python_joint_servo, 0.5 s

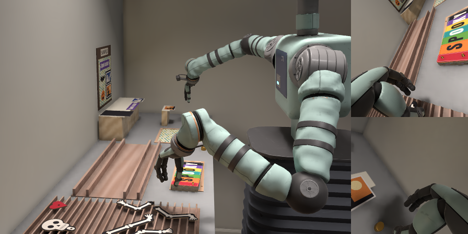R joints 41 92 -63 72 80 -67 108, 415 -699 116, 0 0 -100, 18 -98 0, 37, tips 13 14 105, 20 64 105, 5 64 105. L joints 9 35 -4 123 76 -96 19, 409 240 83, 1 0 -100, -79 62 -1, 32, tips 13 -17 104, 20 -62 105, 6 -62 105. Torso joints 281. Base. Camera 317 1201 505, 8 -97 -25, -100 -9 2
right.servo_j([0.721, 1.600, -1.096, 1.264, 1.403, -1.168, 1.883])
right.gripper.move(0.037)
right.move_thumb(0.013, 0.014, 0.105)
right.move_index(0.020, 0.064, 0.105)
right.move_middle(0.005, 0.064, 0.105)
left.servo_j([0.155, 0.610, -0.073, 2.141, 1.334, -1.682, 0.323])
left.gripper.move(0.032)
left.move_thumb(0.013, -0.017, 0.104)
left.move_index(0.020, -0.062, 0.105)
left.move_middle(0.006, -0.062, 0.105)
torso.move(0.281)
base.move(0.000, 0.000, 0.000)

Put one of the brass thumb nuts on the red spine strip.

right.servo_j([0.720, 1.600, -1.097, 1.264, 1.403, -1.166, 1.883])
right.gripper.move(0.038)
right.move_index(0.020, 0.065, 0.105)
right.move_middle(0.005, 0.065, 0.105)
left.servo_j([0.155, 0.610, -0.074, 2.143, 1.334, -1.683, 0.323])
left.move_thumb(0.013, -0.017, 0.105)
left.move_middle(0.005, -0.062, 0.105)
